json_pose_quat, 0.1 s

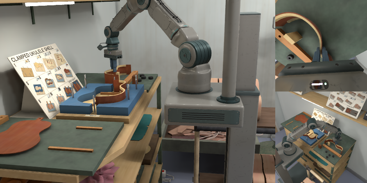R 538 -377 954, 0 0 -100, 84 -54 0, 6. Base. Camera 33 1357 1346, 20 -94 -28, -98 -20 -4
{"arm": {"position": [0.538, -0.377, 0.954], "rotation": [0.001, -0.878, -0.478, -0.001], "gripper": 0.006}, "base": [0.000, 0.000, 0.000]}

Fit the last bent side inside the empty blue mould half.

{"arm": {"position": [0.538, -0.376, 0.963], "gripper": 0.000}}
